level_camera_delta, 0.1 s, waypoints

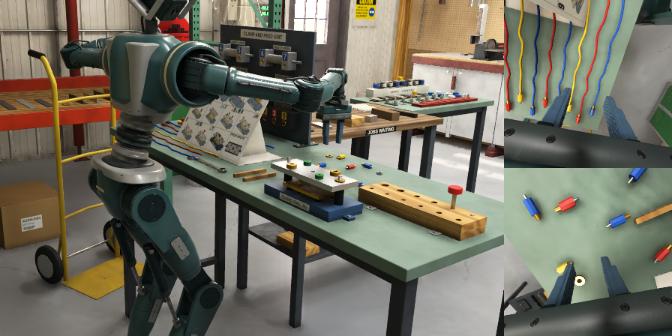R 282 429 1841, 1 100 -3, -91 0 -43, 40. L -370 325 2164, 0 100 0, -81 0 -59, 50. Base. Camera 506, 1 28 96, 100 -3 0

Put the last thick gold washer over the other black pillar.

R504513550501506499500 L500500500 B500500500
